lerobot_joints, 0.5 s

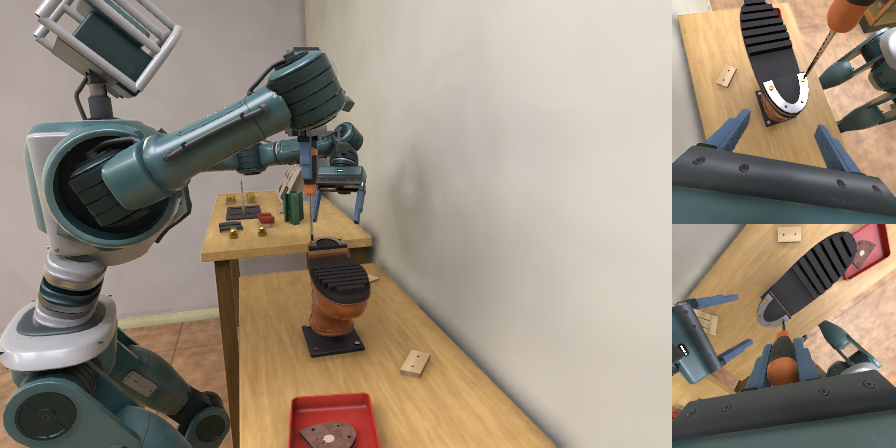R joints 116 29 -86 100 -64 102 -68, 397 -88 368, -2 0 -100, -61 -79 1, 27. L joints 87 14 -77 67 -63 92 106, 473 -30 255, -37 -44 -82, -76 64 1, 90. Torso joints 330. Base. Camera 101 -932 469, 37 90 -23, 92 -39 -3
{"right_j1.pos": 115.6, "right_j2.pos": 29.3, "right_j3.pos": -86.3, "right_j4.pos": 99.8, "right_j5.pos": -63.8, "right_j6.pos": 101.8, "right_j7.pos": -68.3, "right_grip.pos": 25, "left_j1.pos": 87.2, "left_j2.pos": 13.7, "left_j3.pos": -77.1, "left_j4.pos": 67.3, "left_j5.pos": -63.1, "left_j6.pos": 91.5, "left_j7.pos": 106.2, "left_grip.pos": 82, "t1.pos": 330.2, "forward.pos": 0.0, "left.pos": 0.0, "turn_left.pos": 0.0}

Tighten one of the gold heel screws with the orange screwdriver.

{"right_j1.pos": 113.8, "right_j2.pos": 29.1, "right_j3.pos": -84.4, "right_j4.pos": 100.8, "right_j5.pos": -65.5, "right_j6.pos": 102.8, "right_j7.pos": -122.1, "right_grip.pos": 0, "left_j1.pos": 87.3, "left_j2.pos": 13.7, "left_j3.pos": -77.1, "left_j4.pos": 67.3, "left_j5.pos": -63.1, "left_j6.pos": 91.6, "left_j7.pos": 106.3, "left_grip.pos": 82, "t1.pos": 329.2, "forward.pos": 0.0, "left.pos": -0.1, "turn_left.pos": 0.0}
